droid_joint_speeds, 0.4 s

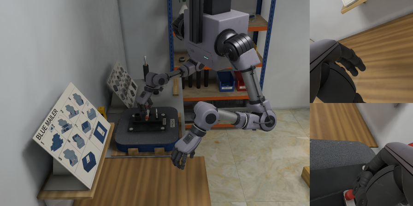R joints -33 15 125 20 -56 -8, 288 -283 180, -4 4 -100, 97 26 -3, 0, tips 25 48 84, 21 53 126, 5 44 77, -11 40 73, -27 38 64. L joints -14 25 134 16 -81 17, 389 329 322, 0 0 -100, -100 0 0, 60, tips 15 -9 125, 24 -85 126, 5 -85 125, -14 -85 122, -36 -85 110. Torso joints 632. Base. Camera 840 1069 1143, -35 -77 -52, -89 45 -7

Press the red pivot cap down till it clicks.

[0.00, -0.02, -0.01, -0.05, 0.03, -0.02, 1.00, -0.002, -0.001, -0.006, -0.001, -0.012, -0.003, 0.000, -0.001, -0.003, -0.001, 0.002, -0.010, -0.001, 0.000, -0.003, 0.00, 0.00, 0.00, 0.00, 0.00, 0.00, 0.38, 0.000, 0.000, 0.000, 0.000, 0.000, 0.000, 0.000, 0.000, 0.000, 0.000, 0.000, 0.000, 0.000, 0.000, 0.000, 0.000, 0.000, 0.000, 0.000]
